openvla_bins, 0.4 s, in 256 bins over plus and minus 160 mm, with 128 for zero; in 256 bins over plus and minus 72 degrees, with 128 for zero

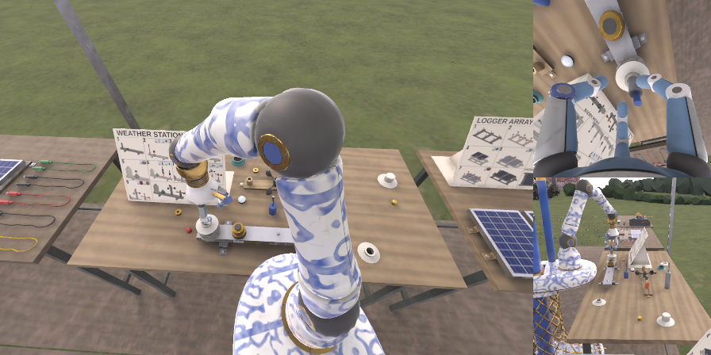R -180 100 671, 0 64 77, -85 41 -33, 48, tips 0 -32 146, 28 16 147, -27 16 146. Base. Head -14 50. Camera 755, 0 -64 -77

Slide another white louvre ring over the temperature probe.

195 96 139 128 144 147 86 128 128 128 128 128 128 128 128 128 128 128 128 128 128
